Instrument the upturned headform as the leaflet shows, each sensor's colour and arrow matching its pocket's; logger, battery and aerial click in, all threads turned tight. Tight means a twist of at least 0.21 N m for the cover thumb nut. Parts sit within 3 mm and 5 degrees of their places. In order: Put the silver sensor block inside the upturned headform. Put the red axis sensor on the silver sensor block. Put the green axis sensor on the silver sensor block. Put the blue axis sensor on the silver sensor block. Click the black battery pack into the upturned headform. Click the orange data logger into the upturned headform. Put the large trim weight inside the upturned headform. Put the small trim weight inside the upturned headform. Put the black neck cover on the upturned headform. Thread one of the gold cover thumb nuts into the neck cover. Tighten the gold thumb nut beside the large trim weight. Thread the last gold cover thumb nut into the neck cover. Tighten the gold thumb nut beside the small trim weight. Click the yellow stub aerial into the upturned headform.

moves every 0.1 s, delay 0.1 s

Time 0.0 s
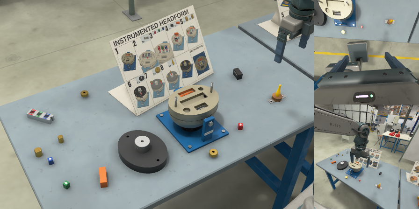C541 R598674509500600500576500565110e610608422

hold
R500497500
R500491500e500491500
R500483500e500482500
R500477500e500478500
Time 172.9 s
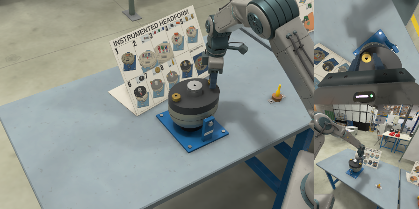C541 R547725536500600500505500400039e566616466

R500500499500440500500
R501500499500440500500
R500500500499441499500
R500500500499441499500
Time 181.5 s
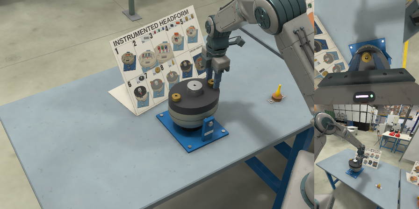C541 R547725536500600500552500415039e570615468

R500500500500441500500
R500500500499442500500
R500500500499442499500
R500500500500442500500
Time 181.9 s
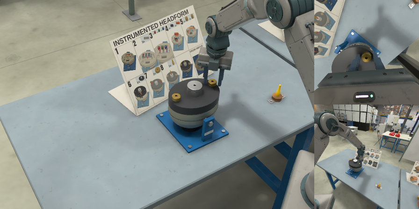C541 R547725536500600500599500486039e577613472

R500500500500441500500
R501500500500441500500
R500500500499442500500
R500500499499442500500
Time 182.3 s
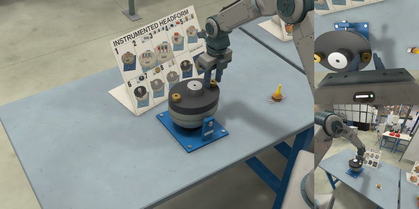C541 R547725536500600500574500567039e584613476

R500500500500442500500e519503511
R500500500500442500500
R500500500500441500500
R500500500500441500500
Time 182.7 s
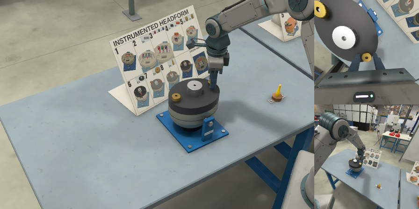C541 R547725536500600500497500600039e592614480

R500500500500442500500
R500500500499442500500
R500501500499441499500
R500501500500441500500
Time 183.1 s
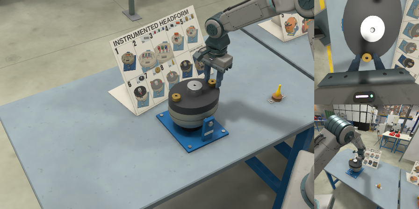C541 R547725536500600500421500561039e599616485

R500500499500442500500
R500500499500448500500
R499500500499458500500e514509509
R500500500499472500500
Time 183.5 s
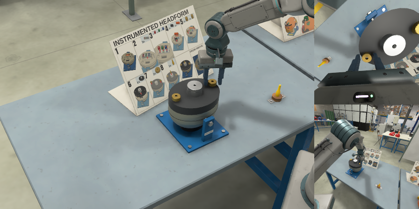C541 R547725536500600500401500485039e605619488

R501500500500488500500
hold
hold
R500500501
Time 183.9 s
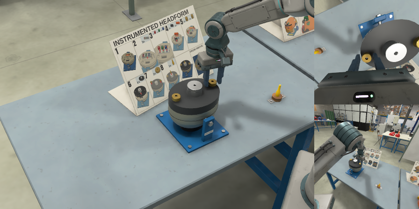C541 R547725536500600500405500468039e608621490

R500500501500500500461
hold
hold
hold
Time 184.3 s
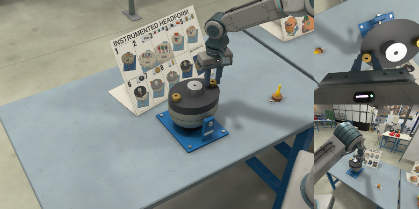C541 R547725536500600500405500468028e608621490

R500500500500513500500
R500500500500536500500
R500500500501552500500
R500500500501557500500
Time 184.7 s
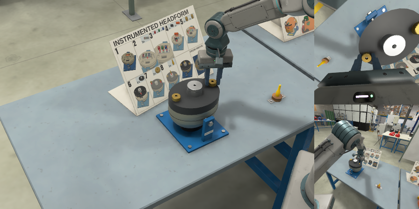C541 R547725536500600500400500502028e606620489

R501500500501557500500
R501499500500557500500
R501499500500558500500
R501499500500558500500
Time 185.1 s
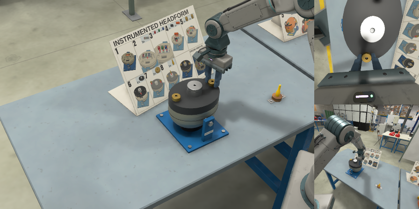C541 R547725536499600500436500577028e599616485

R501499500500557499500
R501499500501557499500
R501499500501558499500
R501499499500558500500
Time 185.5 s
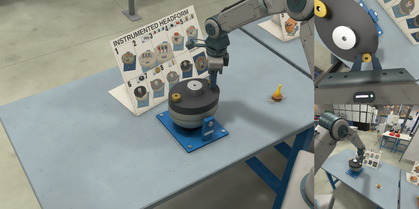C541 R547725536500600500516500599028e591614480

R501499499500558500500e487498492
R501499499500557500500
R501499499500557500500
R501499499500558500500
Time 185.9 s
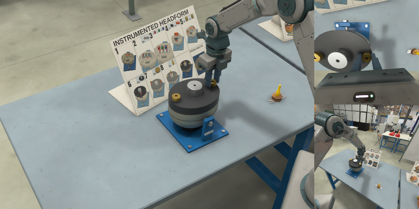C541 R547725536499600500585501552028e585613477

R501499499500558500500
R501499499500557499500
R501499499500557499500
R501499499500557500500
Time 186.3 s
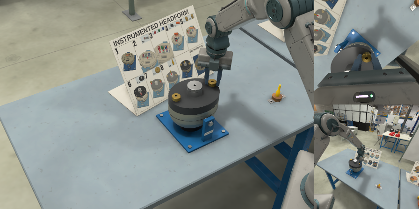C541 R547725536500600500595500469028e578613473

R501499499500558500500
R501499499500558500500
R501499499500557499500
R500499500500557499500
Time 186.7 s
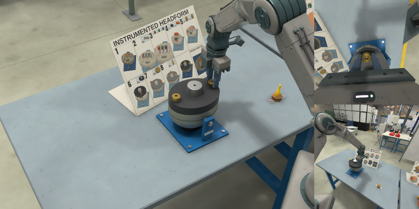C541 R547726536499600500538500408028e570615469

R500499500500558500500
R500499500501557500500e485505492
R500499500500551500500
R500499500500542500500
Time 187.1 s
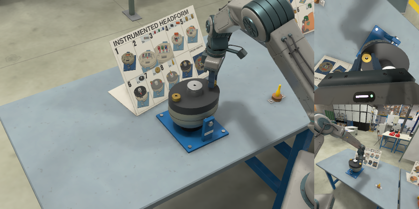C541 R547726536499600500456499410028e563617465

R500499500500528499500
R500499500500513499500
hold
R501499500501501500500
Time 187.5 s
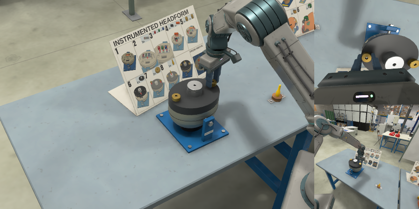C541 R547726536500600499430500429028e559619463

hold
hold
R500499500500508500500
R500499500500515500500
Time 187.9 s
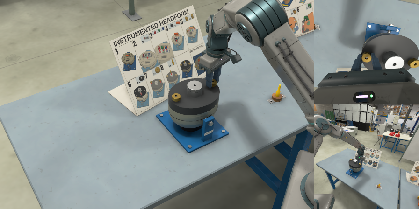C541 R547726536500600500429500430028e560619463

R500499500500512500500
hold
hold
R501499500500502500512
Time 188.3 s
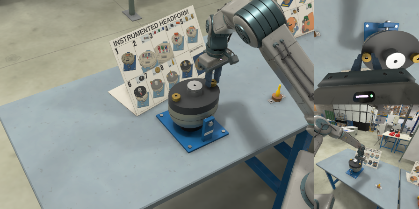C541 R547726536500600500421500439028e558620463

hold
hold
hold
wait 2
R500501499
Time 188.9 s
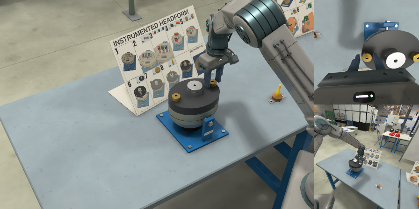C541 R547725536500600500420500440040e558620463

hold
hold
hold
R500497500
R500493500
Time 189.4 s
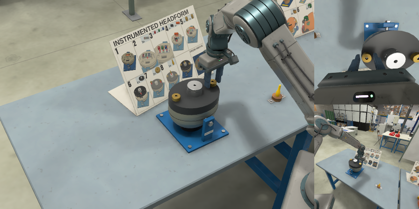C541 R547726536500600500420500440040e558620463

R500483500
R501474500500499500500
R507466503500494500500
R517465507500487500500
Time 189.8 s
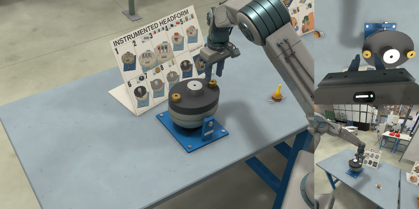C541 R548717536500600500421500439040e560617461

R532474513500477500500
R543488517500468500500
R549504520500463500500
R550517521500462500500
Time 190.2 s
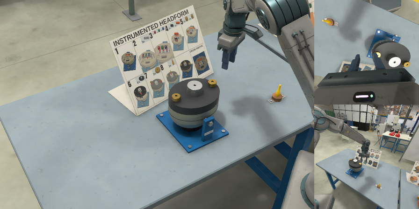C541 R565709543500600500456500410040e572610465

R550525520500462499500
R549528520500462499500
R548528519500463500500
R548529520500463500500
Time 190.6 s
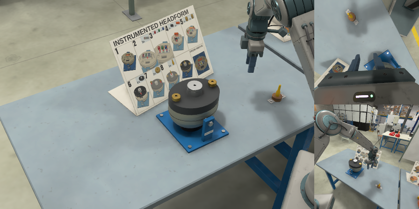C541 R584719551500600500504500400040e581613474

R549529520500463500500
R549529520500463500500
R548528519500463500500
R545528518500465500500
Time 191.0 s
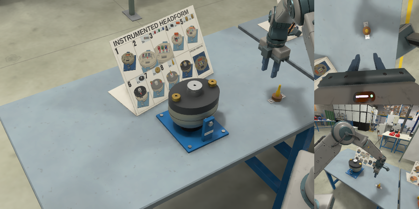C541 R605732559500600500555500417040e595620487

R536527514500472500500
R526525511500479500500
R515520506501488500500
R506515502501495500500
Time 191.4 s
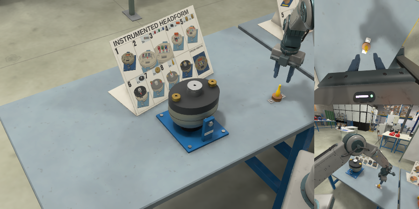C541 R619744565500600500583500444040e609631497

R502508500
R500504500
hold
hold
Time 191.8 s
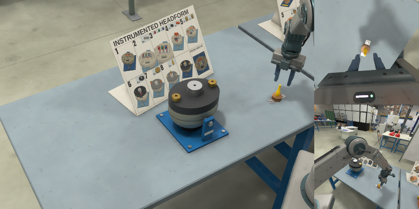C541 R620747565500600500584500445040e609632498

hold
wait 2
R499501500500495500500
R497503501499490500500
R497507501499489500500
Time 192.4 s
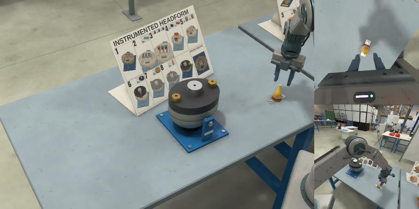C541 R619747565500600500585500448040e609632498

R497512500500489500500
R498515499500493500500
R499516500
R500516501
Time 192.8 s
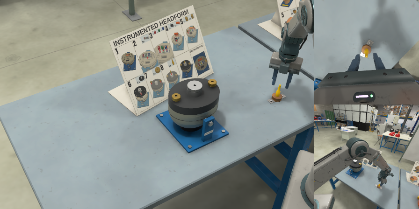C541 R618751565500600500592500461040e610635499

R500517500
R500516500
R500515500
R500511500
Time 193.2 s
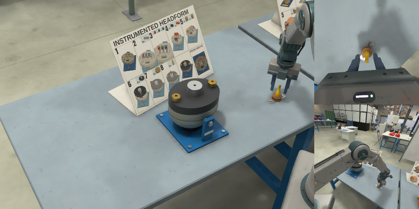C541 R618758566500600499592500461040e610640502

R500507499
hold
R500501500
hold
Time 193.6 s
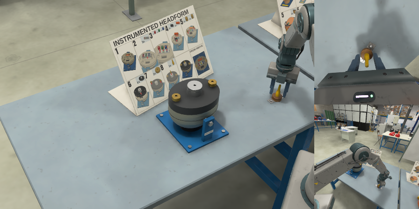C541 R618762565500600500592500461040e610642503

hold
R500500500501500500460
hold
hold
